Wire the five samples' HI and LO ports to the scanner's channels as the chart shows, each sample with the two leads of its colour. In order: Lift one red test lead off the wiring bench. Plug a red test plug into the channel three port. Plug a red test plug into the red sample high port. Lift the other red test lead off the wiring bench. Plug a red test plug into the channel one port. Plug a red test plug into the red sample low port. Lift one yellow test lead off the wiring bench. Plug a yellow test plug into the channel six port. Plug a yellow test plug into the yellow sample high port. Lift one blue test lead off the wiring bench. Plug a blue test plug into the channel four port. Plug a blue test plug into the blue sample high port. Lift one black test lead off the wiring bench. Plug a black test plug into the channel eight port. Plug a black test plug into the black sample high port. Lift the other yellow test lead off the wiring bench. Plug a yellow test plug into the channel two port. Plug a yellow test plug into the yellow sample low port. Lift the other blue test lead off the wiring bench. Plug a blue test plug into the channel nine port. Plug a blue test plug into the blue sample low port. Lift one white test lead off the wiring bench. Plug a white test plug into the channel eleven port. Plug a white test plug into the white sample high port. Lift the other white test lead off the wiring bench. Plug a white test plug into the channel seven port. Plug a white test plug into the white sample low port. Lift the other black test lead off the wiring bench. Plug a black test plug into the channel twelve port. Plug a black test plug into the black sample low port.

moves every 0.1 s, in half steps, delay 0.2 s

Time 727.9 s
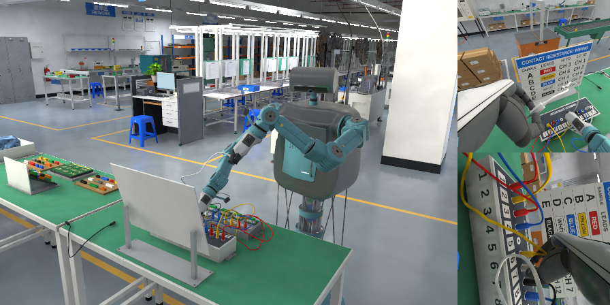C517 R455692607443582501481489402000t512539624i516558626m507545563e502641699 L500613577471581551553469579001t519465606i519444607m506455562e589607572

Rt506532484i507464481
Rt505522490i505474487m500500502
Rt503503498i501493496m500499507
Rt502489501i499507499m500499506
Rt502488501i499510500m500499508
Rt502487501i499510500
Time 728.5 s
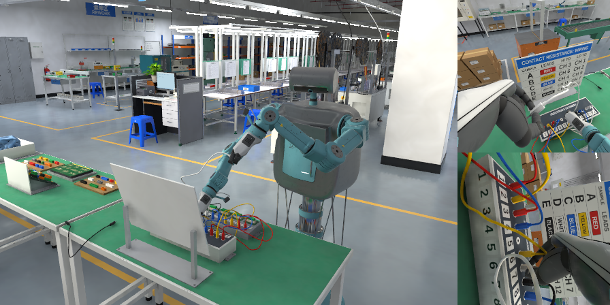C517 R455692606443582502481489402000t513538624i516558626m507544566e502641698 L500613577471581551553469579001t519465606i519444607m506455562e589607572

Rt501494500i500506500
Rt500499500i500501500m500500502
R500498498
R504488498
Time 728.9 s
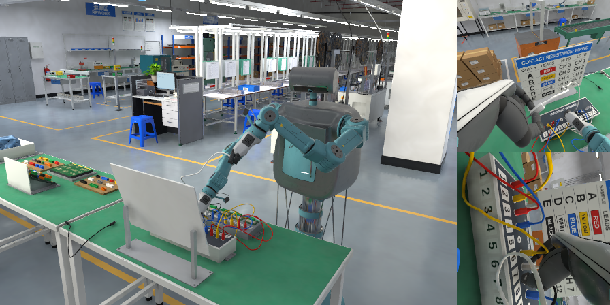C517 R454693607443582502481490402015t515526625i515568625m507543573e502641699 L500613577471581551553469579001t519465606i519444607m506455562e589607572

R510478499
R516466500e486490512
R522458499
R526448499
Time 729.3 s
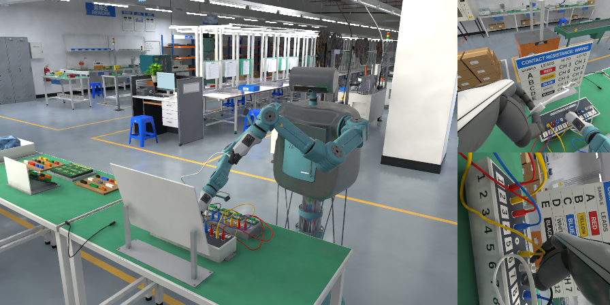C517 R455691607443582502481490402015t515526625i515568625m507543574e501640699 L500613577471581551553469579001t519465606i519444607m506455562e589607572

R528444501
R530444518
R532446536
R538438553
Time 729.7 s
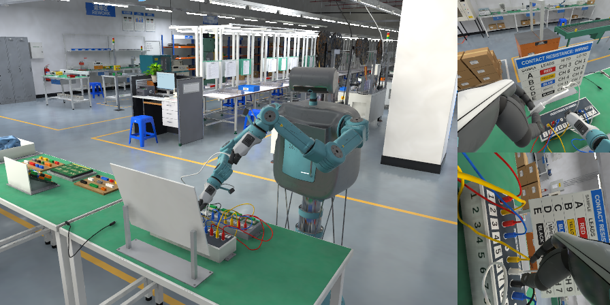C517 R461680607443582502481490402015t515526625i515568625m507543574e499638701 L500613577471581551553469579001t519465606i519444607m506455562e589607572

R543428560500500498500
R545422558499498494500
R542418553495498487500
R537414547491498477500e477468540
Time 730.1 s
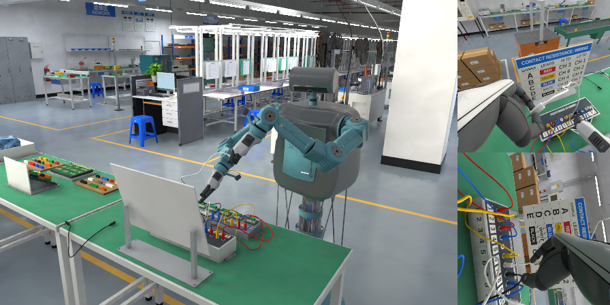C517 R468667617443582502481489402015t515526625i515568625m507543574e495637711 L500613577471581551553469579001t519465606i519444607m506455562e589607572

R533410540490498469500
R532404534488496464500
R531400524486496464500
R529396512486496466500
